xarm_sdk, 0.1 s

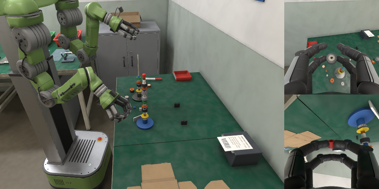R 502 -327 125, 71 -22 -67, 30 95 0, 7, tips 19 -11 130, 18 11 130, -18 5 129, -18 -5 130. L 492 83 377, 87 -2 -49, -2 -100 0, 22, tips 18 19 146, 18 -19 147, -18 -19 147, -18 20 147. Base. Camera 648 -979 678, -10 83 -55, 99 10 -2
right.set_servo_cartesian([501.9, -327.4, 124.7, 179.7, 47.8, 162.5])
right.set_gripper_position(47)
right.move_thumb(18.6, -11.5, 130.5)
right.move_index(18.4, 11.5, 130.2)
right.move_middle(-18.4, 4.7, 129.3)
right.move_ring(-18.4, -5.0, 129.5)
left.set_servo_cartesian([492.5, 83.4, 377.5, -179.7, -60.9, -1.4])
left.set_gripper_position(147)
left.move_thumb(18.4, 18.9, 146.5)
left.move_index(18.4, -18.9, 146.6)
left.move_middle(-18.4, -19.2, 146.6)
left.move_ring(-18.4, 19.8, 146.7)
base.move(0.0, 0.0, 0.0)

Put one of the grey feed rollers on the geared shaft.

right.set_servo_cartesian([501.7, -327.2, 125.0, 179.8, 47.9, 162.6])
right.set_gripper_position(0)
right.move_thumb(17.9, 3.9, 120.9)
right.move_index(17.4, -14.4, 108.2)
right.move_middle(-18.4, -19.2, 110.5)
right.move_ring(-18.4, 19.2, 110.5)
left.set_servo_cartesian([492.2, 83.7, 377.6, -179.7, -61.0, -1.4])
left.set_gripper_position(148)
left.move_thumb(18.4, 18.2, 146.5)
left.move_index(18.4, -18.6, 146.2)
left.move_middle(-18.4, -10.0, 143.7)
left.move_ring(-18.4, 10.6, 144.6)
base.move(0.2, -0.2, 0.0)
